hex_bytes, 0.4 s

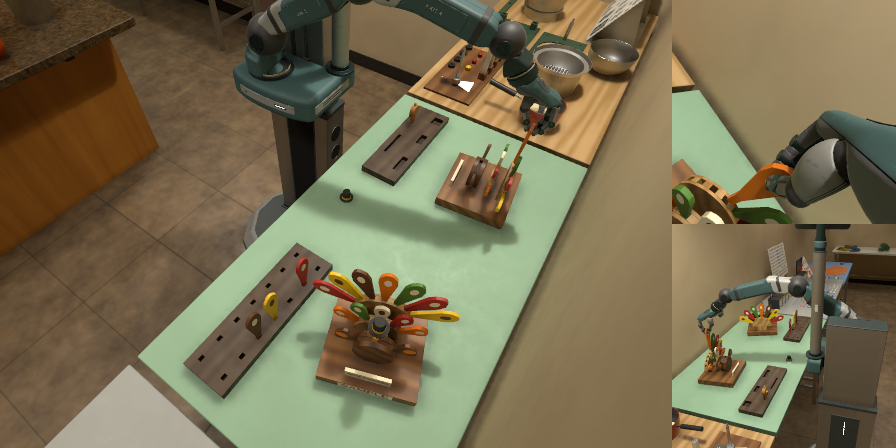R 495 649 797, 5 99 -9, 93 -8 -37, 2, tips 16 37 124, 20 55 126, 4 54 125. Base. Camera 920, 1 80 60, 100 -1 0

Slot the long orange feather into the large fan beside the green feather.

80481D8AA800800800FFF800800800800800800800800800800800800
